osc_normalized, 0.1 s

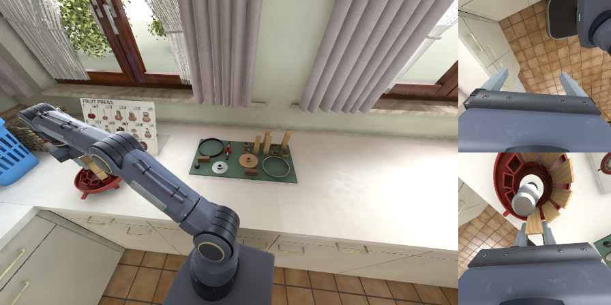R 652 -307 177, 0 -1 -100, -43 -90 1, 27. L 450 162 384, -1 0 -100, -97 26 1, 110. Base. Head -74 46. Camera -4 -78 663, 19 -67 -72, -96 -28 0

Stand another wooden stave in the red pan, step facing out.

[-0.012, -0.003, -0.006, 0.000, 0.000, 0.000, 1.00, 0.000, 0.000, 0.000, 0.000, 0.000, 0.000, -1.00, 0.000, 0.000, 0.000, 0.000, 0.000]
